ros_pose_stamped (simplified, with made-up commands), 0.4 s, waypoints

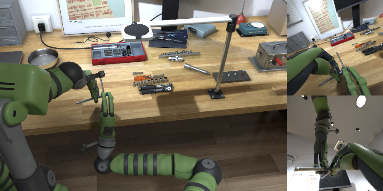R 422 254 904, 68 67 30, 2 -43 90, 4, tips 13 33 146, 24 54 145, 6 51 143. L 398 277 909, 22 -8 -97, -64 -76 -8, 8, tips 15 -29 147, 24 -53 145, 6 -52 144. Camera -140 -351 1628, 60 45 -66, 60 -80 0
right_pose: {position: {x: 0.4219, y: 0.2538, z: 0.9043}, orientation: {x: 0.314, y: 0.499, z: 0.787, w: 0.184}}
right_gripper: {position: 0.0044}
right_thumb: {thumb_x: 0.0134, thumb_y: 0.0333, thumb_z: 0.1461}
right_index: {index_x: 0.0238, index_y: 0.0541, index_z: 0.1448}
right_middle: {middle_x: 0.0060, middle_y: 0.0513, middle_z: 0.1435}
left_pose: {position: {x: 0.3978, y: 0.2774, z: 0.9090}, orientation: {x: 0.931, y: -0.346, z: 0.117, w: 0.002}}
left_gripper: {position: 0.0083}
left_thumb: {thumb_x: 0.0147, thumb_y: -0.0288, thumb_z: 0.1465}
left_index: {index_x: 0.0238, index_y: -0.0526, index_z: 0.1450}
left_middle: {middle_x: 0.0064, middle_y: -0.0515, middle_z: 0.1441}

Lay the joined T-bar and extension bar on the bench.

right_pose: {position: {x: 0.4220, y: 0.2537, z: 0.9046}, orientation: {x: 0.313, y: 0.501, z: 0.787, w: 0.179}}
right_gripper: {position: 0.0000}
right_thumb: {thumb_x: 0.0168, thumb_y: 0.0453, thumb_z: 0.1453}
right_index: {index_x: 0.0212, index_y: 0.0432, index_z: 0.1406}
right_middle: {middle_x: 0.0060, middle_y: 0.0492, middle_z: 0.1425}
left_pose: {position: {x: 0.3975, y: 0.2776, z: 0.9094}, orientation: {x: 0.933, y: -0.340, z: 0.115, w: 0.004}}
left_gripper: {position: 0.0000}
left_thumb: {thumb_x: 0.0158, thumb_y: -0.0401, thumb_z: 0.1465}
left_index: {index_x: 0.0216, index_y: -0.0444, index_z: 0.1407}
left_middle: {middle_x: 0.0055, middle_y: -0.0494, middle_z: 0.1419}
